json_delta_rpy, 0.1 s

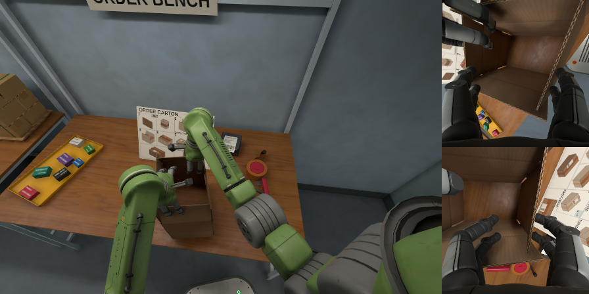R 556 21 269, 14 18 -97, 99 3 15, 58, tips 18 -36 147, 18 39 147, -18 36 146, -18 -35 146. L 431 94 301, 42 -9 -90, -91 -6 -42, 126, tips 19 76 146, 18 -74 147, -18 -74 147, -18 74 146. Base. Camera 106 -13 892, 63 -12 -77, -18 -98 0

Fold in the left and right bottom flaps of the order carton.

{"right": {"position": {"x": -6.2, "y": 0.3, "z": -4.4}, "rotation": {"roll": -0.1, "pitch": 1.7, "yaw": -1.2}, "grip": 0.32}, "left": {"position": {"x": 5.8, "y": -1.5, "z": -6.3}, "rotation": {"roll": 0.0, "pitch": 1.0, "yaw": -1.6}}}
